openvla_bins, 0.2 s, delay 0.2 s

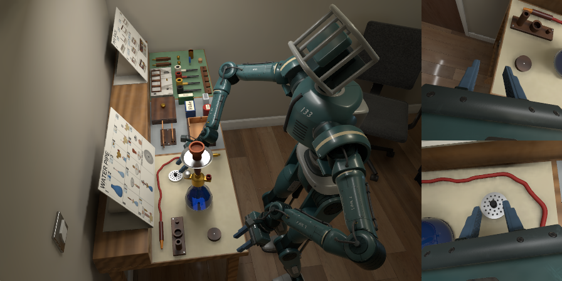R -138 118 1607, -64 67 37, -32 -67 67, 40. L 101 365 1267, -63 62 47, -18 -70 69, 44. Base. Camera 1291, 0 -70 -71

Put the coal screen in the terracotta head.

124 134 134 128 128 128 92 128 128 128 128 128 128 102 128 128 128
